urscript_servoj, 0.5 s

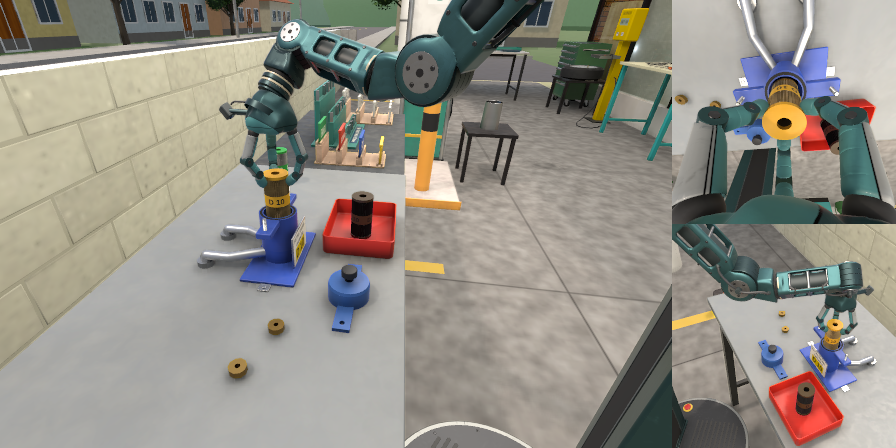R joints -3 31 71 40 -95 104, 555 97 192, -1 1 -100, -9 -100 -1, 43, tips 0 -29 152, 26 15 152, -26 15 151. Torso joints 839. Base. Camera 25 518 461, 57 -65 -49, -75 -66 1
servoj([-0.0489, 0.5487, 1.2355, 0.7062, -1.6494, 1.8192])
rq_move(181)
set_thumb([0.000, -0.029, 0.152])
set_index([0.026, 0.015, 0.152])
set_middle([-0.026, 0.015, 0.151])
set_torso([0.839])
set_base([0.000, 0.000, 0.0000])

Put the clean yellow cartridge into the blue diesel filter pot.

servoj([-0.0486, 0.5437, 1.0753, 0.7062, -1.5173, 1.7065])
rq_move(207)
set_thumb([0.000, -0.003, 0.139])
set_index([-0.005, -0.003, 0.134])
set_middle([0.005, -0.003, 0.134])
set_base([0.000, 0.000, 0.0002])
